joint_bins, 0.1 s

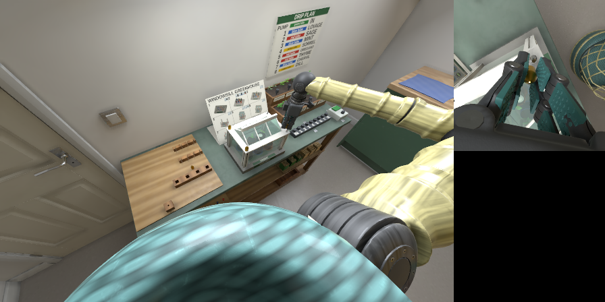R joints 136 93 39 116 -95 -86 -24, 539 -579 1081, 0 0 -100, -75 66 0, 13. Torso joints 826. Base. Head -25 53. Camera 118 -37 1666, 54 -25 -80, -42 -91 0

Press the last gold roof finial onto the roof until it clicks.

127 129 128 128 127 128 127 0 128 128 128 128 128 128
